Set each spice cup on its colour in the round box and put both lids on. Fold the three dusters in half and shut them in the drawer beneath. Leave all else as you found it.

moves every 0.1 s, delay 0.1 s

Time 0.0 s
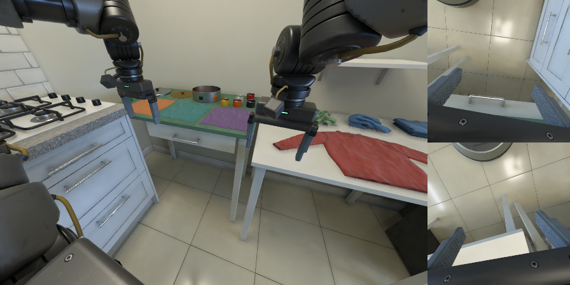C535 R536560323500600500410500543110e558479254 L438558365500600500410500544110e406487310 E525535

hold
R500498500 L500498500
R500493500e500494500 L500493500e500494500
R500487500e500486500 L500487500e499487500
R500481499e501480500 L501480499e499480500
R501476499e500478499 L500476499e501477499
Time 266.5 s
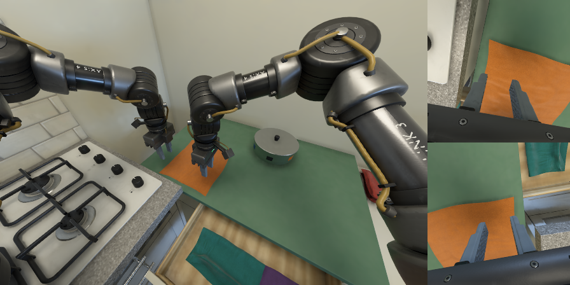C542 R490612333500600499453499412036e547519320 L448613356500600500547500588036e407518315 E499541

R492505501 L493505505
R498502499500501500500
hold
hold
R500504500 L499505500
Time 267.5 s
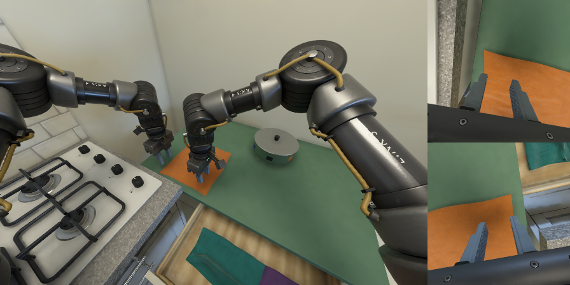C542 R489624333500600499451500413036e544528323 L446624356500600501549500587036e404527318 E499541

R501529499501500500500 L500529499
R501528500 L501528499
R500522500 L501522500
R500515500 L500515500
R500507499 L500507500
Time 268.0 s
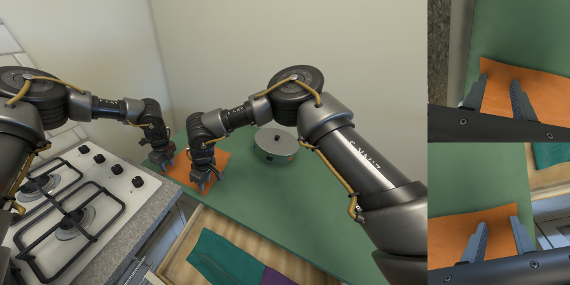C542 R489636333500600500451500413036e542536325 L446636356500600500549500587036e405535321 E499541

R500502499 L500502499
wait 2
R500500500 L500500500
R500501500 L500501500
R500502500 L500502500
R500502500 L500503500
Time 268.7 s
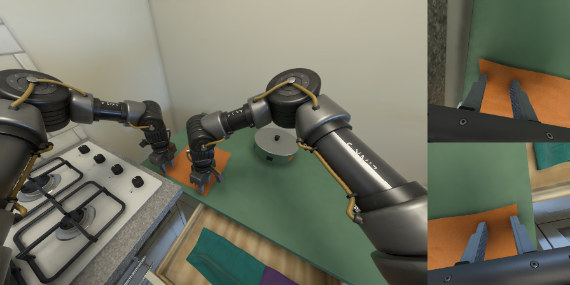C542 R489638333500600500451500413036e542538325 L446638356500600500549500587036e405537321 E499541

R500502500 L500503500
R500503500 L500503500
R500503500 L500502500
R500502500 L500502499
R500502500 L500503499
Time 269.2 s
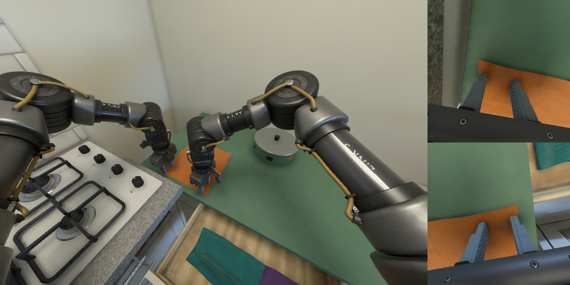C542 R489639333500600500451500413036e542539326 L446639356500600500549500587036e405538322 E499541

R500503500
R501503500
hold
hold
R500503500500500500493 L500503500500500500493
hold
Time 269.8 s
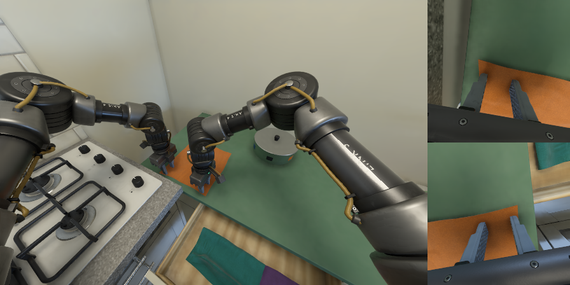C542 R489640333500600500451500413036e542539326 L446639356500600501549500587036e405538322 E499541

hold
R501502501500500499497 L501503500500500500497
hold
R501503501500500500500 L501503501
hold
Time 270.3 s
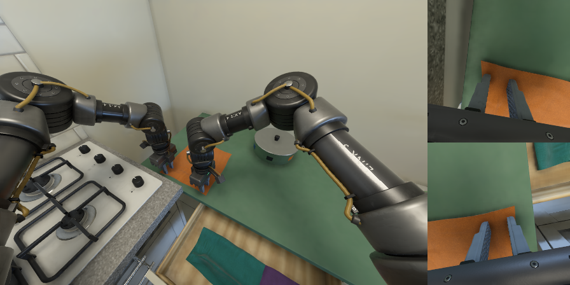C542 R489639333500600500451500413027e542540326 L446639356499600500549500587027e406538322 E499541

hold
R501503501500500500493 L501503501500500499493
hold
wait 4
R501503501500500499493 L501503501500500500493
hold
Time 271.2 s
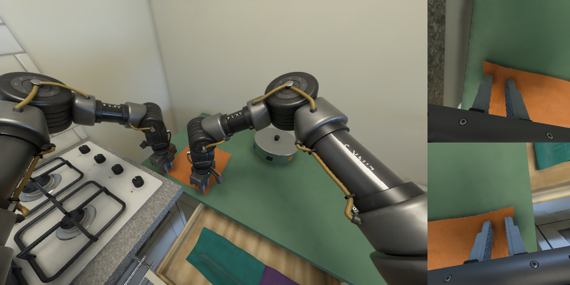C542 R489640333499600500451500413021e542540326 L446639356500600500549500587021e405538322 E499541

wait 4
R501503501500500500500
hold
hold
R501503501500500500494 L501503501500500499495
hold
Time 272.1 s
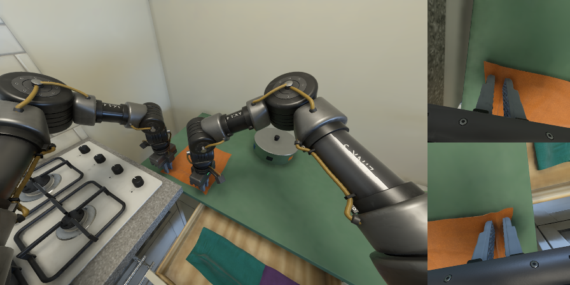C542 R489639333500600500451500413015e542540326 L446639356500600500549500587014e405538322 E499541

L501503501500500500495
R501503501500500500497 L501503501501500500497
hold
R501503501500500500497 L500503501500500500497
hold
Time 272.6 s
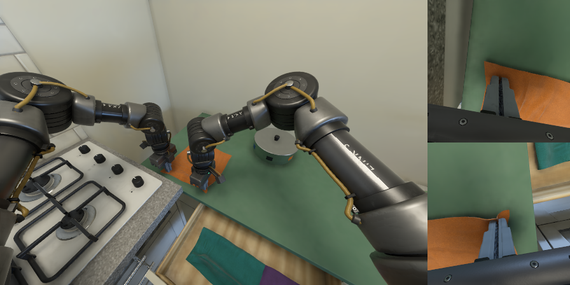C542 R489639333499600501451500413003e542540326 L446639356500600501549499587003e405538322 E499541

hold
R501503500500500499504
hold
hold
hold
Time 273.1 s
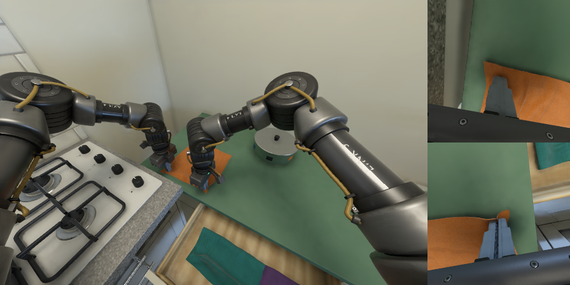C542 R489639333500600501451501413002e542539326 L446639356500600500549500587000e405538322 E499541

hold
hold
L500496501
L500493501500499499500
L501494501
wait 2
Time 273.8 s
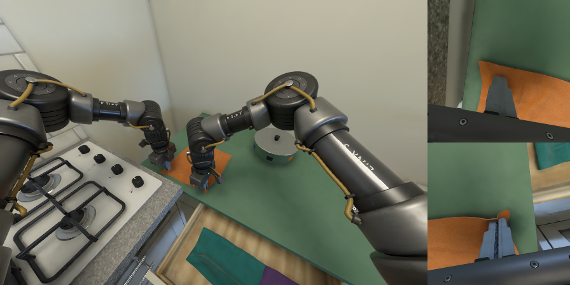C542 R489639333500600501451501413002e542539326 L446637356500600500548500588000e405537321 E499541

L500500501
hold
R500500500 L500500500
hold
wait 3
L503501506500500500540
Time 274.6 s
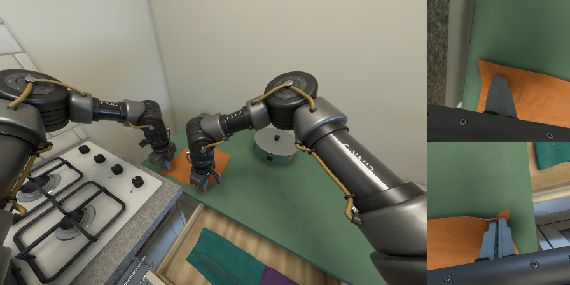C542 R489639333500600501451501413002e542539326 L446637356500600500548500588000e405537321 E499541

L506502511500500500540
L505501508500500501540
L502500503500500501537
L500500500500500500500
hold
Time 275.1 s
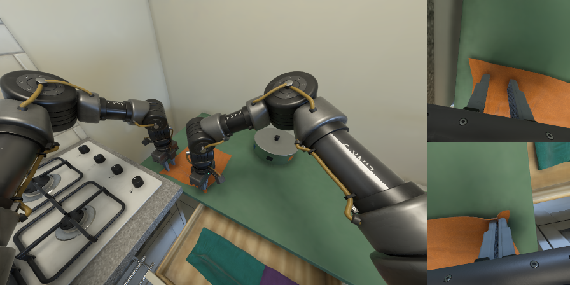C542 R489639332500600500451500413002e542539326 L448637359500600500548500588037e408538322 E499541

hold
hold
L501501500
L500502500
L500503500
L500503500
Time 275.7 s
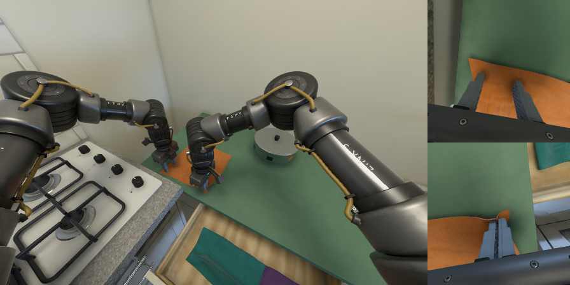C542 R489639333500600501451501413002e542539326 L448638359500600500548500588045e408538322 E499541

L500503500
L500504500
L500504500
L500503500
L500504500
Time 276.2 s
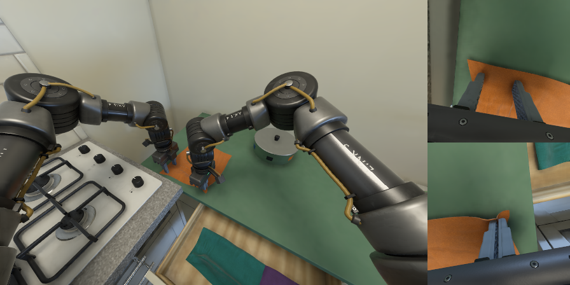C542 R489639333500600501451501413002e542539326 L448639359500600500548500588045e408539323 E499541

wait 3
L500503500500500500493
hold
L500503500500500500497
hold
hold
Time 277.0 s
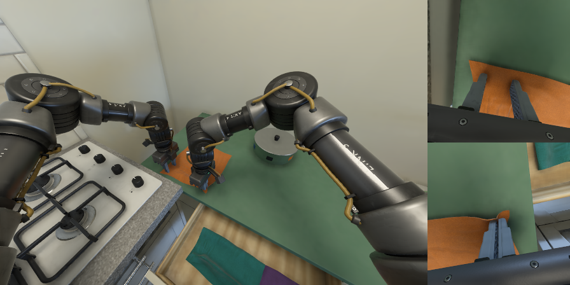C542 R489639333500600501451501413002e542539326 L448639359500600500548500588037e408539323 E499541

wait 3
L500503500500500500493
hold
hold
L500503500500500499496
hold
L500500500500500500500
hold
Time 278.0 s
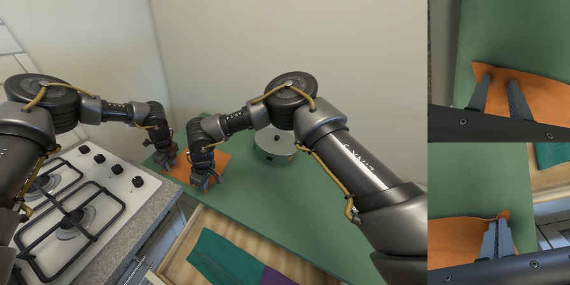C542 R489639333500600501451501413002e542539326 L448639359500600500548500588028e408539323 E499541

hold
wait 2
L500501501500500500493
hold
L500502500
hold
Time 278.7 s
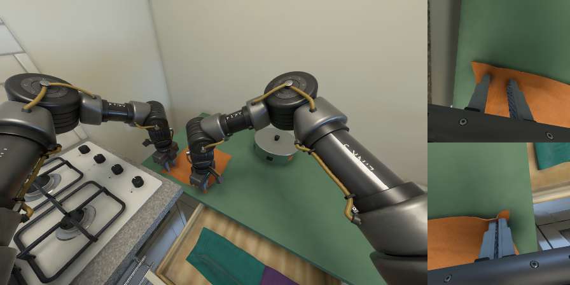C542 R489639333500600501451501413002e542539326 L448639359500600500548500588024e408539323 E499541

L500503500
hold
hold
L500503500500500500493
hold
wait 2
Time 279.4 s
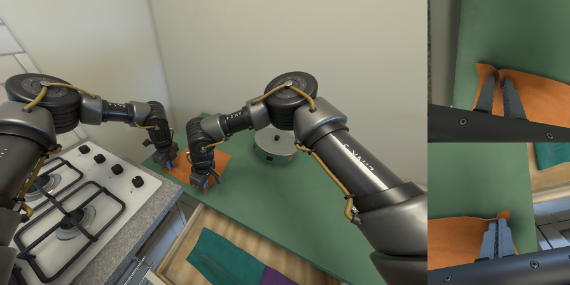C542 R489639333500600501451501413002e542539326 L448639359500600500548500588015e408539323 E499541

L500503501500500500497
hold
hold
L500503500500500500496
hold
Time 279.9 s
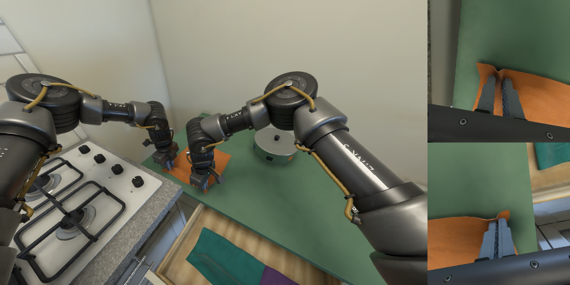C542 R489639333500600501451501413002e542539326 L448639359499600500548500588007e408539323 E499541

L500503501500500500497
hold
L500504501500500499497
hold
L500503500
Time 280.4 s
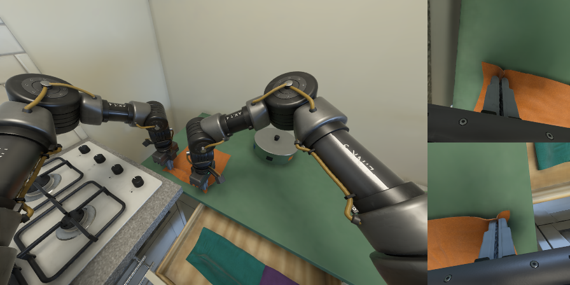C542 R489639333500600501451501413002e542539326 L448639359500600500548500588002e408539323 E499541

L500503501500500500504
hold
hold
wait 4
R500497501 L500500501
R501492502 L501495501
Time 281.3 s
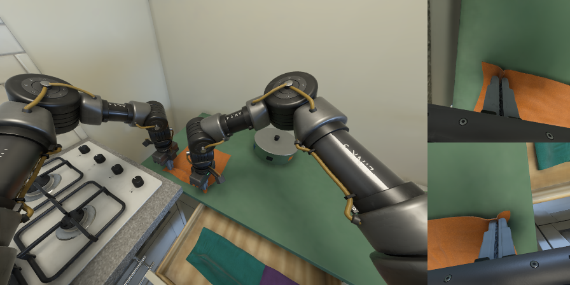C542 R489639333500600501451501413002e542539326 L448639359500600500548500588002e408539323 E499541

R501486503 L501488502
R501481502 L501482502
R502477502 L501477502
R502475503 L502475502
R502474503499500500500 L502474502500501500500
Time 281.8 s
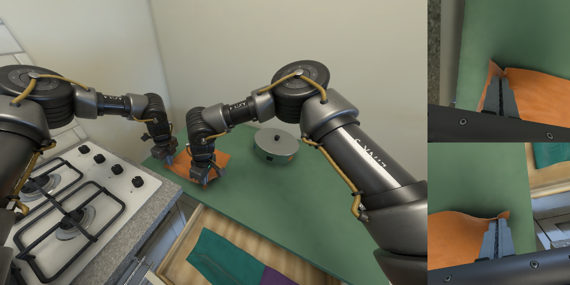C542 R489630334500600501451501413002e543534325 L448631360500600500548500588002e408535322 E499541

R503474504 L502474502
R502474503 L501474502
R502474503e503479493 L501474501
R502474502 L501474501
R502473502 L501474501
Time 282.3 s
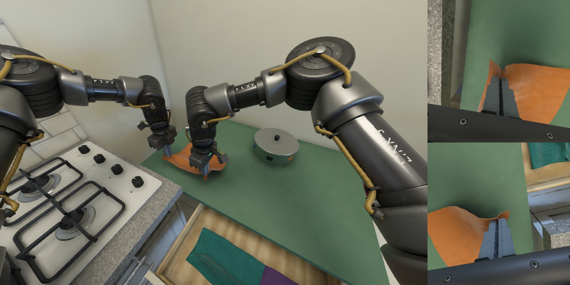C542 R491616336500600500451500413002e546524322 L449617361500600500549500587002e408527319 E499541

R502474501 L502474501e503481493
R502474502 L502474500
R502473502 L502473500
R501473502 L501474500
R501473501 L501475501
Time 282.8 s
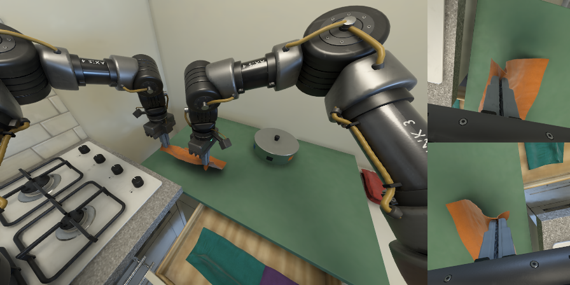C542 R491602337500600500451500413002e548515319 L450604361500600500549500587002e410518316 E499541

R502474501 L501474501
R502474502 L501474501
R502474501e501482489 L501474500
R501473501e499478485 L502474500
R502473501e498477483 L501474500
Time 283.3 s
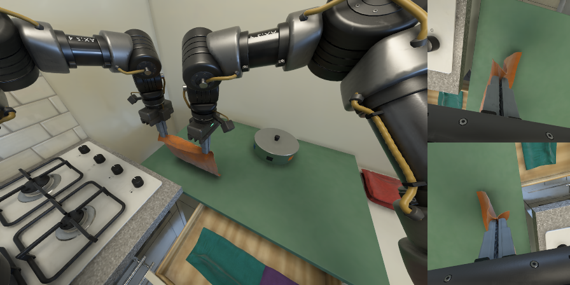C542 R492589337500600500451500413002e549507314 L450590362500600500549500587002e412510313 E499541

R502473502e498480485 L501473500e509481489
R502473502e499483487 L501474501e511478488
R502476501e498487489 L502476501e511482489
R502480501e498490490 L501480500e508488492
R501485501 L500485500
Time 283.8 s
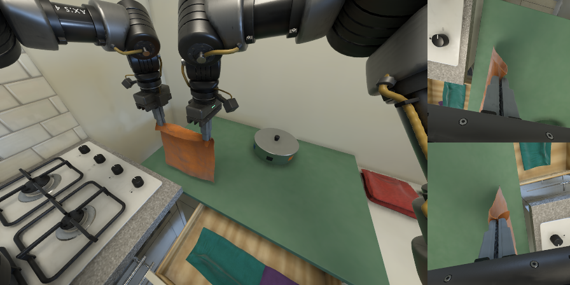C542 R493575338500600500451500413002e548497307 L451577362500600500549500587002e417501308 E499541

R500489501 L500490501
L500495501
R500498500 L500498500
hold
hold
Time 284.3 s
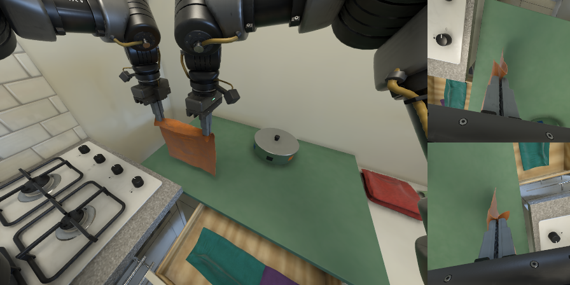C542 R493571338500600500451500413002e547495304 L451573362500600500549500587002e420499306 E499541

R500500500
hold
hold
hold
hold
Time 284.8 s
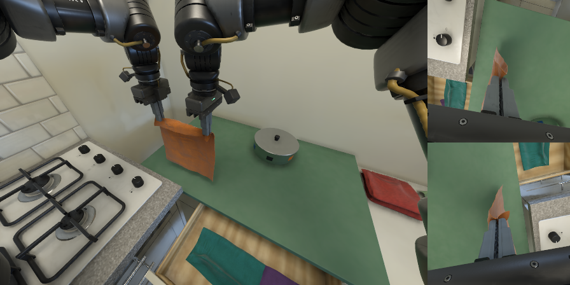C542 R493571339500600500451500413002e547495304 L451573362500600500549500587002e420499306 E499541

hold
hold
hold
hold
hold
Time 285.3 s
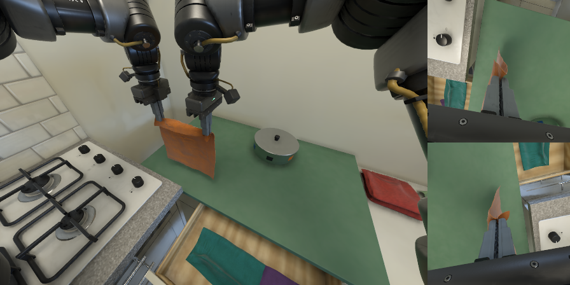C542 R493571339500600500451500413002e547495304 L451573362500600500549500587002e420499306 E499541

hold
hold
hold
hold
hold
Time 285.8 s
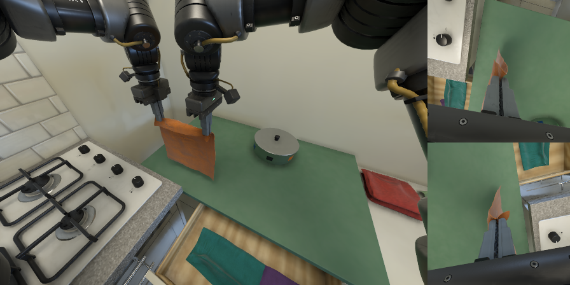C542 R493571339500600500451500413002e547495304 L451573362500600500549500587002e420499306 E499541

hold
hold
hold
hold
B495500494
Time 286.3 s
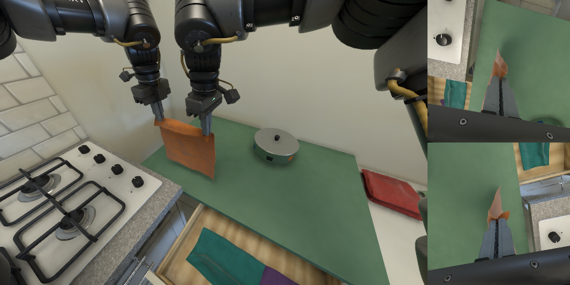C542 R493571339500600500451500413002e547495304 L451573362500600500549500587002e420499306 E499541

B486500482
B473501470
R504498496 L505497496 B462501462
B452501453
B446502443
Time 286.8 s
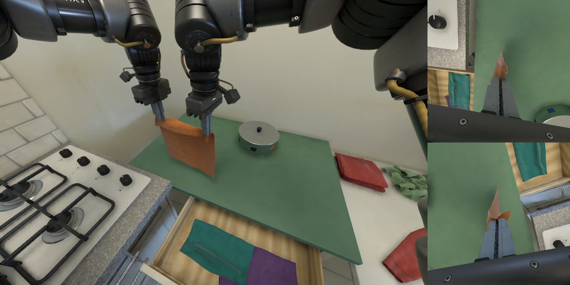C542 R493572338500600500451500413002e545495307 L451573362500600499549501587002e418499306 E499541

R499499498 L499499498 B441502435
B440502432
B440502431
B444502432
B448502437
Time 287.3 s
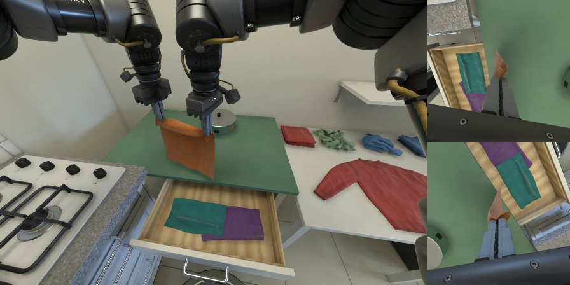C542 R494571339500600500451500413002e545495309 L451573362500600500549500587002e417499308 E499541

R499500500 B457501446
B467501460
R497501503 L497502503500500499500 B479500473
B491500489
R497502503 L496502503
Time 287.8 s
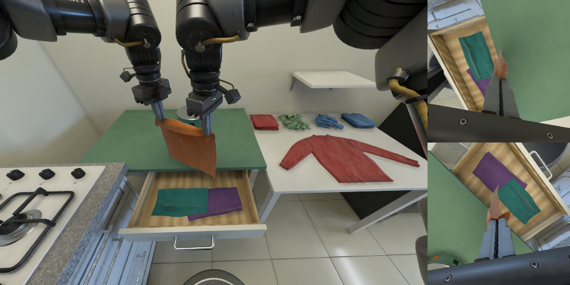C541 R493571339500600500451500413002e547495306 L451573362500600501549499587002e419499308 E499541

hold
hold
hold
hold
hold
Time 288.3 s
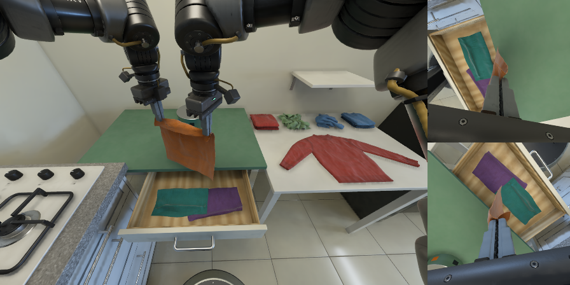C542 R493571339500600500451500413002e547495304 L451573362500600500549500587002e419499306 E499541

hold
hold
hold
hold
hold
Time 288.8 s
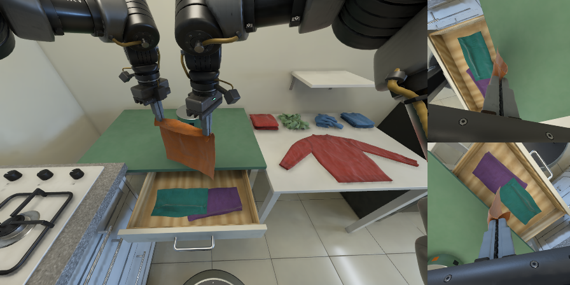C542 R493571339500600500451500413002e547495304 L451573362500600500549500587002e419499306 E499541

hold
hold
hold
hold
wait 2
R502501499500499500500 L502501497500499500500
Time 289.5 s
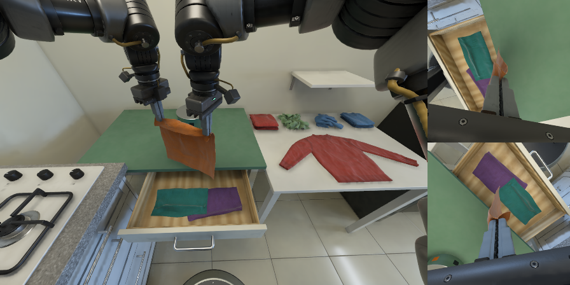C542 R493571339500600500451500413002e547495304 L451573362500600500549500587002e419499306 E499541

R505502498500497500500 L504502494500498500500
R509503496500496500500 L507503490500496500500
R512504494500495500500 L509503487500494500500
R515505493500493500500 L511504484500493500500e495497496
R517506494500492500500 L513505482500493500500e496494494
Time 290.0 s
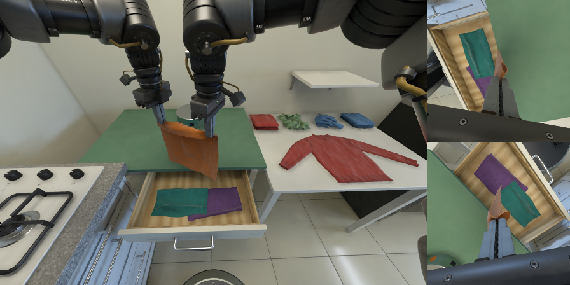C542 R497573337500600500457500410002e554494305 L454575357500600500542499591002e416498305 E499541

R517506493500492500500 L513505481500493500500e496496496
R517506493500491500500 L514506480500492500500e495499499
R517506493500491500500 L513506481499492500500
R517506493499492500500 L513506481499492500500
R517506493499492500500 L513506481500492500500
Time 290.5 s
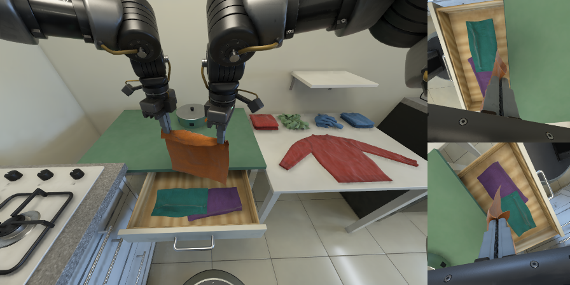C542 R505576334500600500471500404002e562494306 L460578348500600501531500595002e415498304 E499541

R517506493500491500500 L513506481500492500500
R517506493500491500500 L513506480500492499500
R517506493500492500500 L513505481500492499500
R517506493500492500500 L513505481499492500500
R517506493500492500500 L513506481499493500500
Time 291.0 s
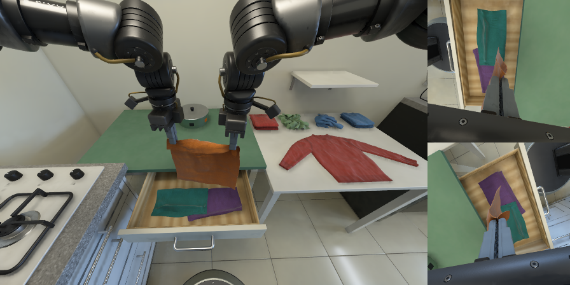C542 R514579330500600500485500401002e572495306 L467581338500600501517499599002e414499305 E499541

R517508493500492499500e514500497 L513506481500493500500
R516510492500492499500e514501497 L513507481500492500500
R513511491500494500500e514503499 L512508482500493500500
R511513491500495500500 L511510483500494500500
R509516491 L510514484499495500500
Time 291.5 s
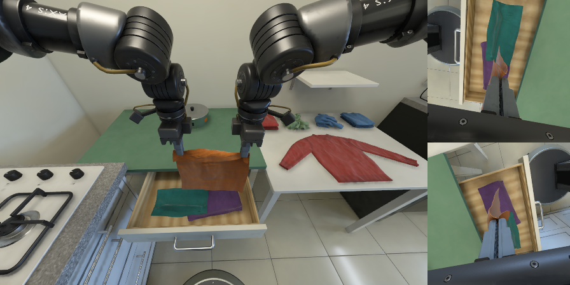C542 R522584326500600500499500400002e580496305 L473584329500600501503499600002e416500307 E499541

R506518491500498500500 L508517485499497500500
R504518492 L505519488e504507506
R503519492 L503520489500499500500
R502519493 L503522491
R502520495 L503522493
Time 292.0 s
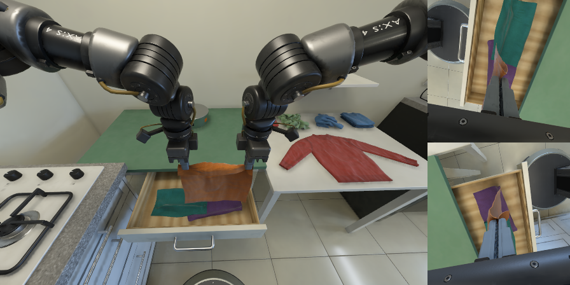C542 R526593321500600500502500400002e583500308 L477593321500600500498500600002e418504310 E499541

R502520497 L502523495
R501520498 L501523497
R500518499 L500521498
R499516499e496508506 L500518499
R500512499e497505504 L500514500
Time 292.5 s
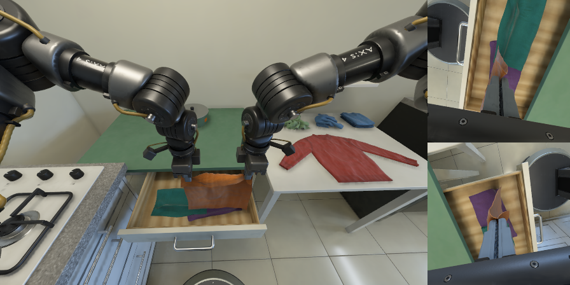C542 R526603320500600500502500400002e582507313 L478605319500600500498500600002e420512315 E499541

R500508499 L500510500
R500504500
hold
hold
hold
